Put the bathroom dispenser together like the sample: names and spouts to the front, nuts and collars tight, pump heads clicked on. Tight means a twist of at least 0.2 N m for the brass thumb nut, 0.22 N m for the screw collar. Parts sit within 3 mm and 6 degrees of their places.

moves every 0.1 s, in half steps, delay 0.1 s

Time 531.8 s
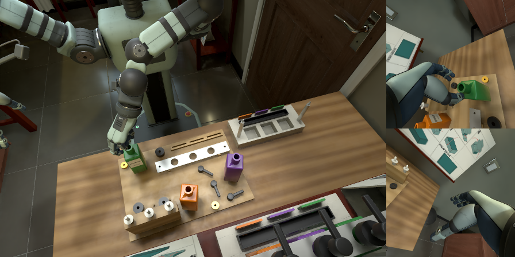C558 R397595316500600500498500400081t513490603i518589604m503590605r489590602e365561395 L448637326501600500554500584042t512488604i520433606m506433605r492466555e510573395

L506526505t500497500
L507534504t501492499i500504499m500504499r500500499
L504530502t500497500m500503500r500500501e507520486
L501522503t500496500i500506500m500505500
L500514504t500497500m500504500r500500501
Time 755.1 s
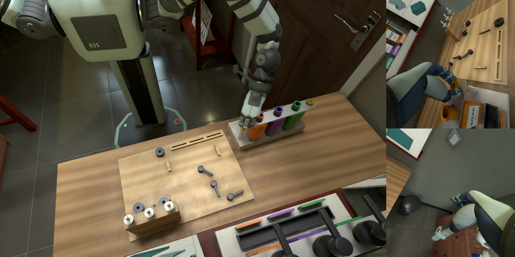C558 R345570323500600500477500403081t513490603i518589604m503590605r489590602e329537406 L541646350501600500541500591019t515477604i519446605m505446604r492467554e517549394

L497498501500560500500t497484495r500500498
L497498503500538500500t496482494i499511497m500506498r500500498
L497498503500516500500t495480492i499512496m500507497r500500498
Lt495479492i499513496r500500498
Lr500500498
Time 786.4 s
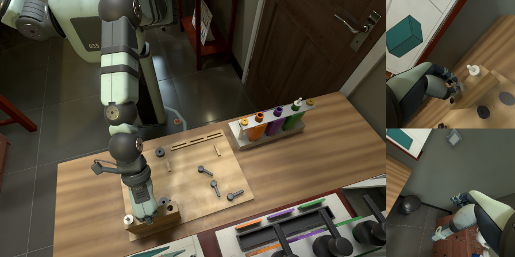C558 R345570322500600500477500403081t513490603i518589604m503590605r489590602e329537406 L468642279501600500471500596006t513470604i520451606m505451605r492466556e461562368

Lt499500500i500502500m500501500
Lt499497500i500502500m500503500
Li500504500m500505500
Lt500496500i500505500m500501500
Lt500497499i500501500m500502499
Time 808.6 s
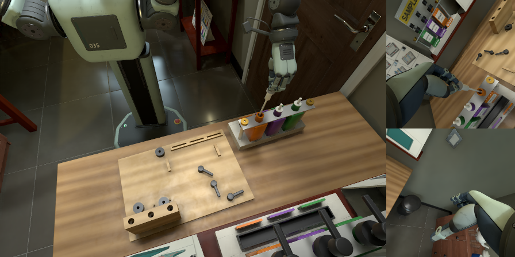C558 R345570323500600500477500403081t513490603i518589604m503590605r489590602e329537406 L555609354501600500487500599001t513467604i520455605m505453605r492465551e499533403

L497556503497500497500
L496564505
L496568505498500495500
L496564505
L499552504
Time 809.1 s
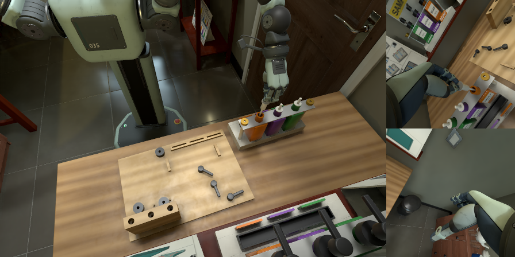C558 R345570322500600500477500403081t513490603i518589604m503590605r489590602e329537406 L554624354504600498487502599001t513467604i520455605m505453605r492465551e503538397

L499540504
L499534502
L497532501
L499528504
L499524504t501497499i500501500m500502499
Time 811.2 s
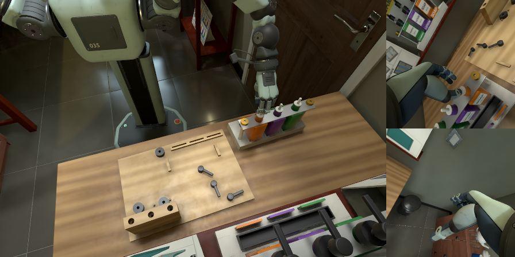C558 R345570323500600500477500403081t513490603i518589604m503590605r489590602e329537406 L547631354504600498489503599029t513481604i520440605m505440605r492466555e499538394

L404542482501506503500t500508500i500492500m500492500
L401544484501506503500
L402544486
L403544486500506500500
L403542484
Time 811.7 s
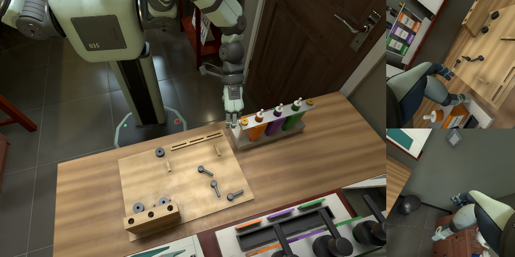C558 R345570322500600500477500403081t513490603i518589604m503590605r489590602e329537406 L522642349503600498493502600048t513491604i520430605m505430605r492466555e486541385

L401542483501506503500
L401544483501506503500e426532463
L405544485499506502500e423534466
L403544486499506502500e437524480
L403544486502506501500e455512494
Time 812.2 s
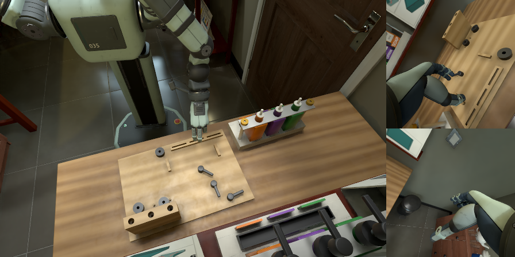C558 R345570322500600500477500403081t513490603i518589604m503590605r489590602e329537406 L496654344502600499499501600048t513491604i520430605m505430605r492466555e468547377

L403544484502506501500e465508497
L408542484e470512495
L415538487499504502500e476516491
L425534488499504502500e483518489
L448530491500504500500e497518486
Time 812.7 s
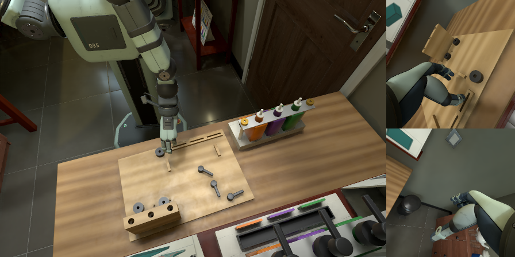C558 R345570323500600500477500403081t513490603i518589604m503590605r489590602e329537406 L474664340501600500502500600048t513491604i520430605m505430605r492466555e461550376

L470526495e510518485
L487516499e518512488
L497510501e517508489
hold
hold
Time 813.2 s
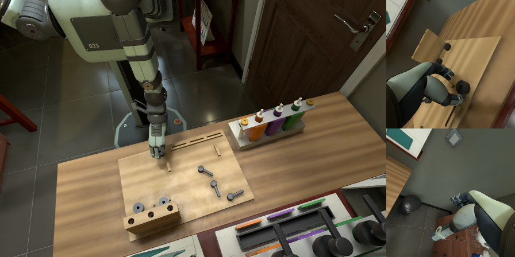C558 R345570322500600500477500403081t513490603i518589604m503590605r489590602e329537406 L466670339501600500504500600048t513491604i520430605m505430605r492466555e463553373

hold
hold
hold
L504498501
hold
L503500503
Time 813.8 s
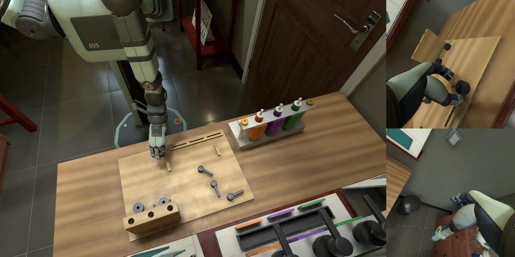C558 R345570322500600500477500403081t513490603i518589604m503590605r489590602e329537406 L466670339501600500504500600048t513491604i520430605m505430605r492466555e464553373

hold
hold
L501512503499502502500t500497500i500502500m500502500e521512489
L501524503t500496500m500501500e536524479
L501530503t500492500i500504500m500503500r500500499e530532477
L501528503t500497500r500500501
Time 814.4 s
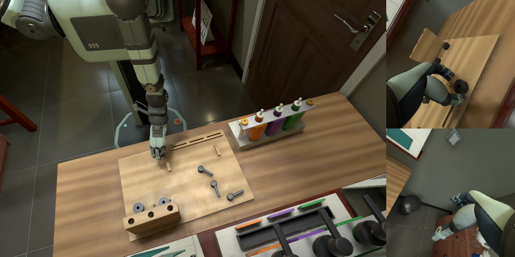C558 R345570323500600500477500403081t513490603i518589604m503590605r489590602e329537406 L466673339500600500505500600044t513488604i520431605m505431605r492466555e469557370

L499520502t500496500i500505500m500505500
L499512502t500497500i500505500m500508500r500500501
Li500505500m500505500
Lt500497500i500505500m500505500
Lt500497500i500505500m500504500
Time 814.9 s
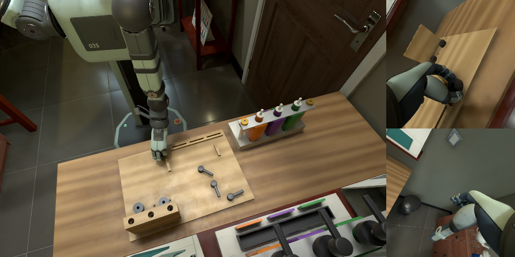C558 R345570322500600500477500403081t513490603i518589604m503590605r489590602e329537406 L466677339500600500505500600032t513483604i520438605m505439605r492466556e469560368

Lt500501500i500505500m501500500
Lt500498500i499500500m500501500
Lt500493499i499501499m500502499r500500498
Lt501489498i499502499m500505498
Lt500492499m500503499r500500497
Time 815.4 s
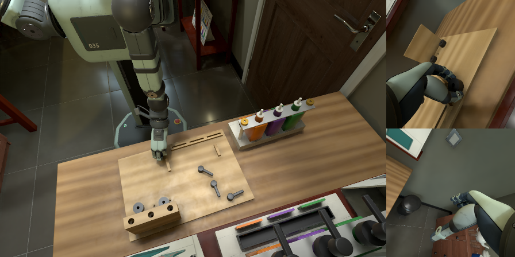C558 R345570322500600500477500403081t513490603i518589604m503590605r489590602e329537406 L466677339500600500505500600029t513482604i520441605m505440605r492466555e469560368

Li500504500m500504499
Lt500493499m500505499r500500498
Lt500492499r500500498
Lr500500498
L504490501t500491498r500500498
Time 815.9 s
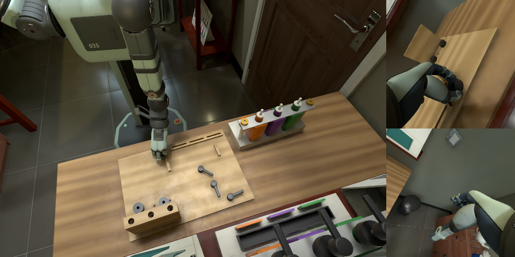C558 R345570322500600500477500403081t513490603i518589604m503590605r489590602e329537406 L466677339500600500505500600028t513482604i520441606m505441605r492466552e469560368

L506472502498498499500r500500498
L515450506498494499500i500504499r500500498
L531434510500490500500r500499498
L553426514500484500500t501491498r500499498
L573428517499478502500t501490498i499504499
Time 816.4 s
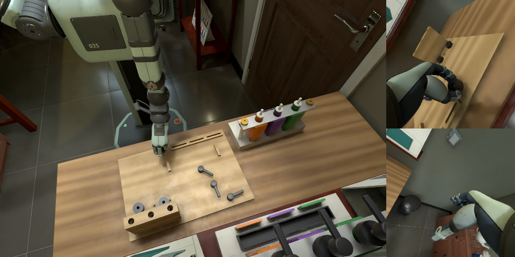C558 R345570322500600500477500403081t513490603i518589604m503590605r489590602e329537406 L469668339501600499501501600028t513482604i520441605m505440605r492466549e470551374

L586434520501474503500
L593440521502472501500m500506498r500499499
L595440521500472500500i499505499
L593440521500472500500
L592440523500472500500t501489498r500499500
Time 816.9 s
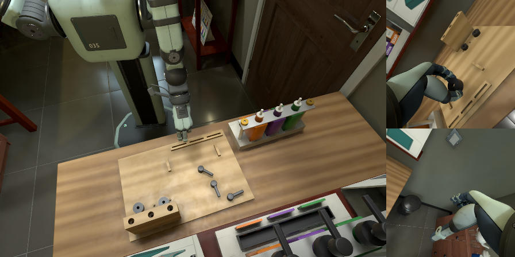C558 R345570322500600500477500403081t513490603i518589604m503590605r489590602e329537406 L493650345500600499476501597028t513482604i520441605m506441605r492464547e485535393

L592440523501472498500
L593440521501470498500
L593442521500470500500e506480552
L595448521500470500500e487486529
L600454524500470500500e470494499
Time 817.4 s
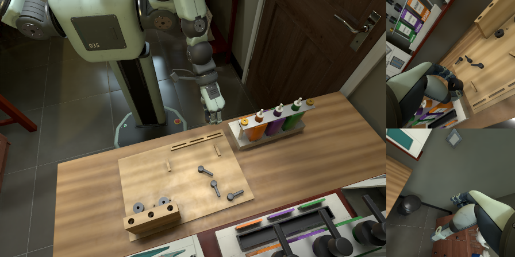C558 R345570323500600500477500403081t513490603i518589604m503590605r489590602e329537406 L517635350499600499452501588028t513481604i520441605m506441605r492463547e488528408

L605466523501468498500e470504473
L605480523501468498500e483516455
L607490524500468500500e499524446
L608496525500466500500e524526455
L610500525500466500500e545524472
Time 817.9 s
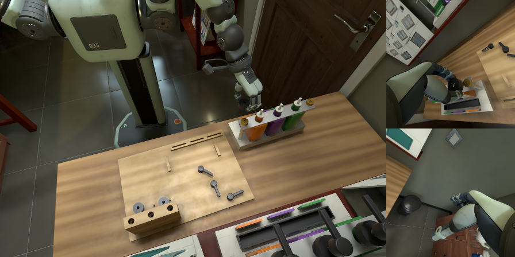C558 R345570322500600500477500403081t513490603i518589604m503590605r489590602e329537406 L544628356500600500429500570028t513481604i520441605m506441605r492463547e486532398

L610502527500466500500
L610502527499466497500
L606502526501466498500
L600500524501468498500
L588502521500472500500
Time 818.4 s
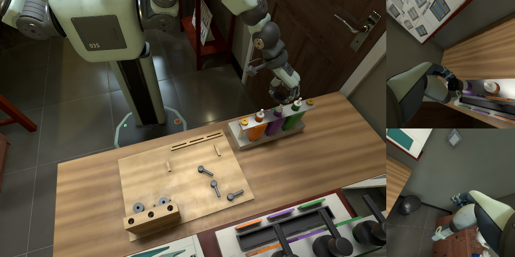C558 R345570323500600500477500403081t513490603i518589604m503590605r489590602e329537406 L573629362500600500411500545028t513481604i520441605m506441605r492463547e501538395

L566504517498478499500
L544504513498486499500
L527504508501492498500
L513502505501496498500
L506502502
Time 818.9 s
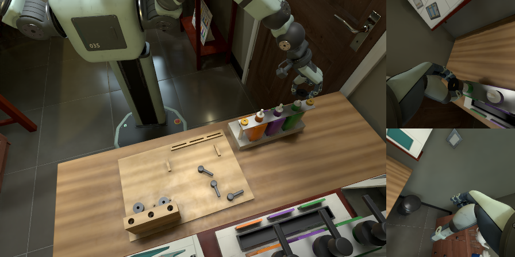C558 R345570323500600500477500403081t513490603i518589604m503590605r489590602e329537406 L587631365500600500405500531028t513481604i520441605m506441605r492463547e508543394

L503502503500498500500
L501502503
hold
hold
hold
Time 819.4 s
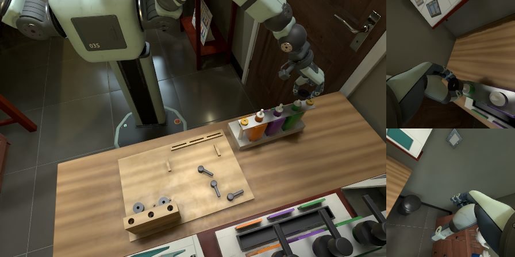C558 R345570322500600500477500403081t513490603i518589604m503590605r489590602e329537406 L588631365500600500405500530028t513481604i520441605m506441605r492463547e509543394

hold
hold
L495498502
hold
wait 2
L497516501
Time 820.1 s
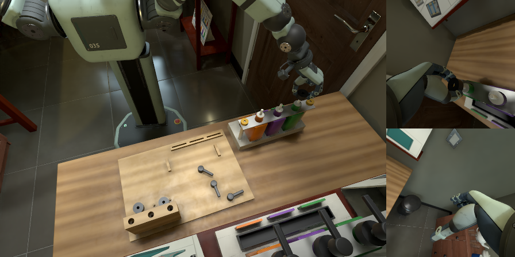C558 R345570322500600500477500403081t513490603i518589604m503590605r489590602e329537406 L587631365500600500405500530028t513481604i520441605m506441605r492463547e508543394

L496532500497502501500
L497532501
L499520502
L499512504
L497512503
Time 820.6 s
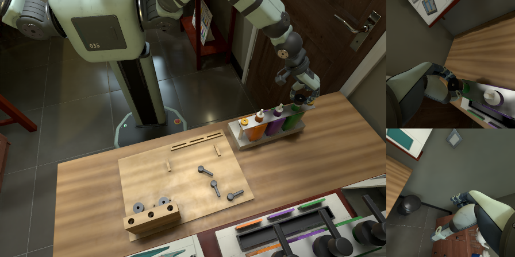C558 R345570322500600500477500403081t513490603i518589604m503590605r489590602e329537406 L587637365500600499405500531028t513482604i520442605m506441605r492463547e511546393

L497512503
hold
hold
L499498504t500489498i500504499m499505499
L499484504
L499474504
